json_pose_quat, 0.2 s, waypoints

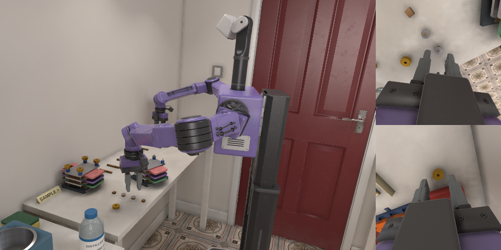R 486 -438 54, 0 0 -100, 88 -48 0, 40. L 416 292 52, 0 0 -100, -86 -51 0, 30. Base. Camera 123 1192 566, 11 -96 -27, -99 -13 6
{"right": {"position": [0.486, -0.438, 0.054], "rotation": [0.002, 0.861, 0.509, 0.001], "gripper": 0.040}, "left": {"position": [0.416, 0.292, 0.052], "rotation": [0.001, 0.870, -0.493, -0.001], "gripper": 0.030}, "base": [0.000, 0.000, 0.000]}

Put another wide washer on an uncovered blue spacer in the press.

{"right": {"position": [0.485, -0.438, 0.054]}, "left": {"position": [0.417, 0.292, 0.050], "rotation": [-0.001, 0.870, -0.493, 0.000]}}
